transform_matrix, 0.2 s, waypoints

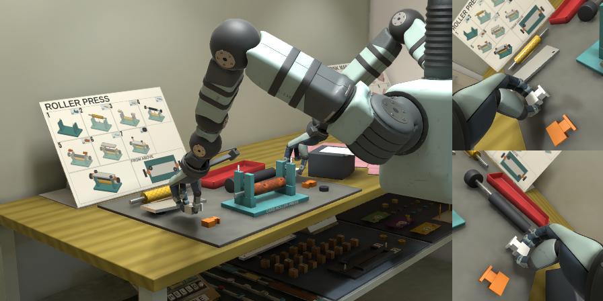R 553 -213 46, 1 14 -99, 100 -3 1, 20, tips 12 23 104, 21 55 105, 5 55 105, -8 36 47. L 550 217 42, -2 -13 -99, -100 4 1, 19, tips 12 -23 104, 20 -55 105, 5 -55 105, -8 -36 47. Base. Camera -460 1219 493, 65 -73 -22, -75 -66 -2
right matrix: 0.033 0.999 0.014 0.553 0.989 -0.035 0.143 -0.213 0.143 0.009 -0.990 0.046; gripper: 0.020; thumb: 0.012 0.023 0.104; index: 0.021 0.055 0.105; middle: 0.005 0.055 0.105; ring: -0.008 0.036 0.047
left matrix: -0.038 -0.999 -0.018 0.550 -0.990 0.040 -0.133 0.217 0.134 0.013 -0.991 0.042; gripper: 0.019; thumb: 0.012 -0.023 0.104; index: 0.020 -0.055 0.105; middle: 0.005 -0.055 0.105; ring: -0.008 -0.036 0.047
base: 0.000 0.000 0.000

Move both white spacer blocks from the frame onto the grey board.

right matrix: 0.035 0.999 0.010 0.554 0.989 -0.036 0.144 -0.215 0.144 0.005 -0.989 0.031; gripper: 0.005; thumb: 0.014 0.033 0.101; index: 0.020 0.049 0.104; middle: 0.005 0.051 0.104
left matrix: -0.034 -0.999 -0.019 0.550 -0.990 0.036 -0.135 0.218 0.136 0.014 -0.991 0.028; gripper: 0.004; thumb: 0.014 -0.038 0.100; index: 0.019 -0.046 0.103; middle: 0.004 -0.047 0.102
